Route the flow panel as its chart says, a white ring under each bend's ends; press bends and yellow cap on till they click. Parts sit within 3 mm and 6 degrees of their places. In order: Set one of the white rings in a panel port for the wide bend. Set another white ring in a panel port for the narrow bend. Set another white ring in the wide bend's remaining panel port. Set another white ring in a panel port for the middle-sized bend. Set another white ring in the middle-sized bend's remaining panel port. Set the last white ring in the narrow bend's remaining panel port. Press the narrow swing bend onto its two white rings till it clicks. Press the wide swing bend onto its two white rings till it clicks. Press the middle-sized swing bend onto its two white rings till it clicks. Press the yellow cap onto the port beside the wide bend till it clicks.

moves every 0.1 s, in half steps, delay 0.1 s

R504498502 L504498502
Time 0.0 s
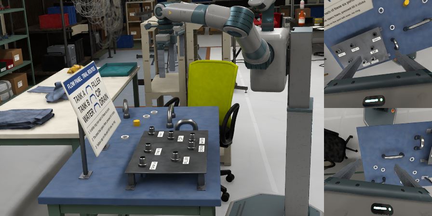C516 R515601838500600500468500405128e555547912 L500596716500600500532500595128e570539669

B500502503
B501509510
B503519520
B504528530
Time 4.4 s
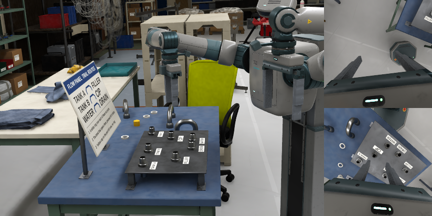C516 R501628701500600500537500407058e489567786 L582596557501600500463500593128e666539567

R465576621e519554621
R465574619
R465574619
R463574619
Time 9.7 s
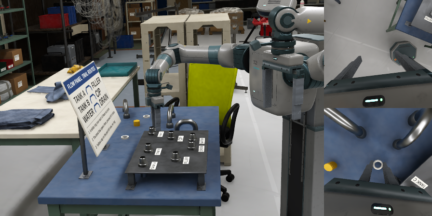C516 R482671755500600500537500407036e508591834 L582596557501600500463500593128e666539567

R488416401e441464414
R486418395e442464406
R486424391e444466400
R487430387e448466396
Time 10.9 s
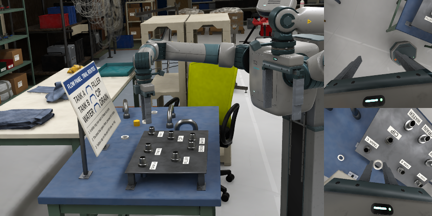C516 R474645696501600501537500407036e486580777 L582596557501600500463500593128e666539567

R485524379e497512376
R486526389e503510384
R489522414e506510410
R492516442
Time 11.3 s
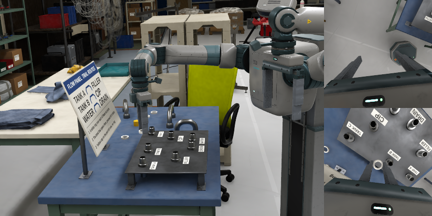C516 R471650676501600501537501407036e486581758 L582596557501600500463500593128e666539567

R495506470
hold
hold
hold
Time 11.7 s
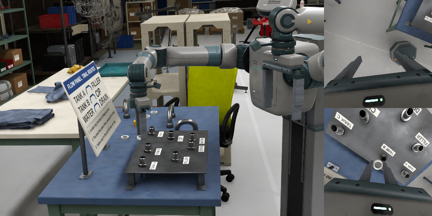C516 R470651670500600500537500407036e487582754 L582596557501600500463500593128e666539567

hold
hold
hold
hold
hold
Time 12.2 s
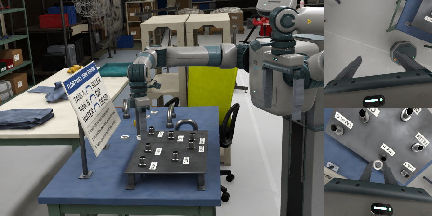C516 R470651670500600500537500407036e487582754 L582596557501600500463500593128e666539567

hold
R502498504
hold
hold
R500498504
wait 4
R508498500
R516500497
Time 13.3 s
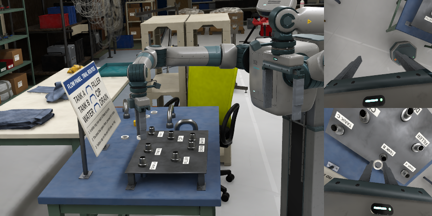C516 R470651670500600500537500407036e487582754 L582596557501600500463500593128e666539567

R530500489
R537502485
R533510487
R522518493
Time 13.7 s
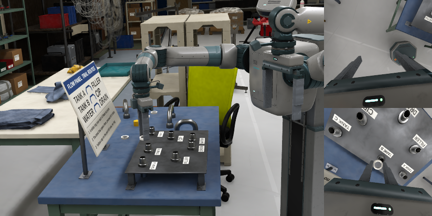C516 R475652668500600500537500407036e487582752 L582596557501600500463500593128e666539567

R512526498
R506530502
R502532502
R502532502
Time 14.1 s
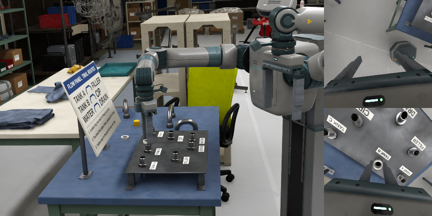C516 R477656667500600500537500407036e487585752 L582596557501600500463500593128e666539567

R500528502
R500524504
R500514504
hold
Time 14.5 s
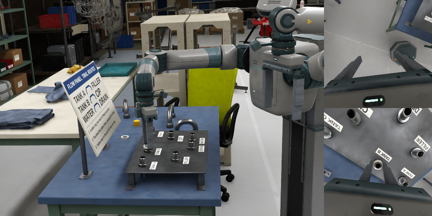C516 R477661667500600500537500407036e487588752 L582596557501600500463500593128e666539567

hold
hold
R502498504500500500522
hold
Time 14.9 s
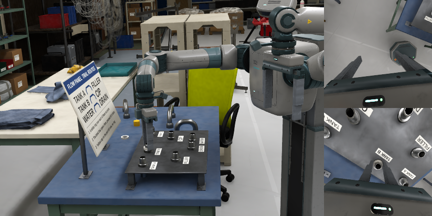C516 R477662667500600500537500407045e487588752 L582596557501600500463500593128e666539567

hold
hold
hold
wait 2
R500484502
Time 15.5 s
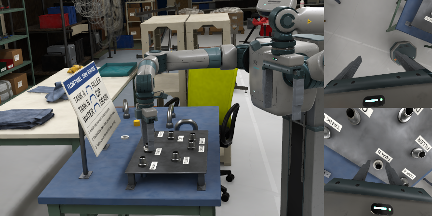C516 R477662667500600500537500407058e487588752 L582596557501600500463500593128e666539567

R500468504
R502448512
R501440526500502500500
R498446560500508500500
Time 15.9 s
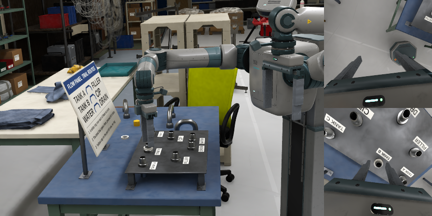C516 R477655668500600500537500407058e487584753 L582596557501600500463500593128e666539567

R494458594500514500500
R493474624500516500500
R492484638500518500500
R492492642500518500500
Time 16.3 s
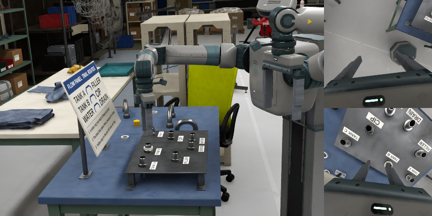C516 R475649686500600500528500404058e486581771 L582596557501600500463500593128e666539567

R494498642500520498500e515498633
R494500642502520498500e521500629
R494502644502520498500e527502625
R492500644502518500500e535502628
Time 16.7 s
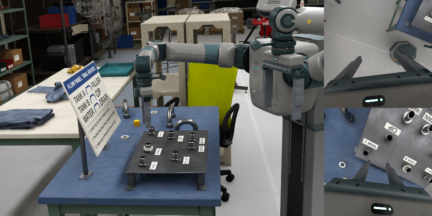C516 R474649710500600500517500401058e489581794 L582596557501600500463500593128e666539567

R492502644500518500500
R492502642500518500500
R492504642500518498500
R492506642502518498500
